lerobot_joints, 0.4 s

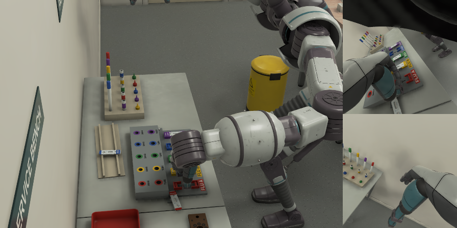R joints 142 52 -74 121 79 -96 66, 659 -160 283, 0 0 -100, 100 0 0, 119, tips 21 -14 152, 30 130 154, 6 130 155. L joints 129 81 -94 71 127 -93 -94, 620 676 26, -1 0 -100, -8 100 0, 0, tips 24 -47 133, 28 -66 135, 9 -55 93. Torso joints 288. Camera 792 1739 1014, -10 -82 -57, -99 11 1
{"right_j1.pos": 142.4, "right_j2.pos": 52.3, "right_j3.pos": -73.6, "right_j4.pos": 120.9, "right_j5.pos": 79.5, "right_j6.pos": -96.3, "right_j7.pos": 66.2, "right_grip.pos": 100, "right_thumb_x.pos": 21.3, "right_thumb_y.pos": -13.6, "right_thumb_z.pos": 151.9, "right_index_x.pos": 29.9, "right_index_y.pos": 129.6, "right_index_z.pos": 153.6, "right_middle_x.pos": 5.8, "right_middle_y.pos": 130.3, "right_middle_z.pos": 154.5, "left_j1.pos": 129.2, "left_j2.pos": 81.3, "left_j3.pos": -93.6, "left_j4.pos": 71.1, "left_j5.pos": 127.4, "left_j6.pos": -93.5, "left_j7.pos": -94.2, "left_grip.pos": 0, "left_thumb_x.pos": 23.8, "left_thumb_y.pos": -47.4, "left_thumb_z.pos": 133.1, "left_index_x.pos": 27.6, "left_index_y.pos": -66.5, "left_index_z.pos": 135.5, "left_middle_x.pos": 8.8, "left_middle_y.pos": -54.5, "left_middle_z.pos": 92.6, "t1.pos": 287.6}

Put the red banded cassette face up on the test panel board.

{"right_j1.pos": 142.4, "right_j2.pos": 52.4, "right_j3.pos": -73.6, "right_j4.pos": 120.9, "right_j5.pos": 79.5, "right_j6.pos": -96.4, "right_j7.pos": 66.3, "right_grip.pos": 100, "right_thumb_x.pos": 21.2, "right_thumb_y.pos": -13.5, "right_thumb_z.pos": 151.9, "right_index_x.pos": 30.0, "right_index_y.pos": 129.5, "right_index_z.pos": 153.6, "right_middle_x.pos": 5.7, "right_middle_y.pos": 130.2, "right_middle_z.pos": 154.5, "left_j1.pos": 129.6, "left_j2.pos": 82.1, "left_j3.pos": -93.0, "left_j4.pos": 71.6, "left_j5.pos": 127.7, "left_j6.pos": -92.4, "left_j7.pos": -90.9, "left_grip.pos": 0, "left_thumb_x.pos": 23.7, "left_thumb_y.pos": -42.4, "left_thumb_z.pos": 133.5, "left_index_x.pos": 26.5, "left_index_y.pos": -72.4, "left_index_z.pos": 135.8, "left_middle_x.pos": 8.8, "left_middle_y.pos": -54.7, "left_middle_z.pos": 93.0, "t1.pos": 287.6}
